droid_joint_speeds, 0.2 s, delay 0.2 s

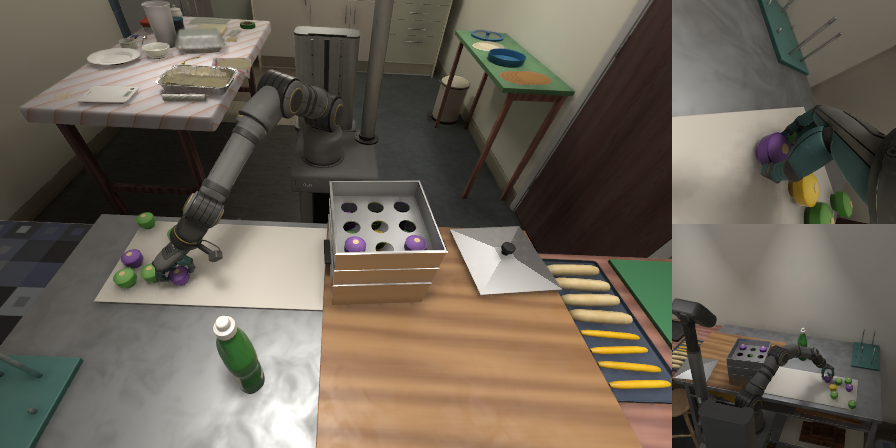R joints 23 51 -6 72 -40 37 59, 548 -326 916, -15 -9 -99, 50 -87 0, 28, tips 13 11 104, 13 65 105, 5 37 62. Torso joints 581. Base. Camera 959 38 1554, -69 2 -73, -2 100 4

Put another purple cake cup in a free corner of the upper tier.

[0.04, -0.19, 0.08, -0.02, 0.07, 0.19, -0.23, 0.85, 0.005, 0.011, -0.005, 0.003, -0.012, 0.000, 0.000, 0.000, -0.008, 0.000, 0.000, 0.000, 0.00]
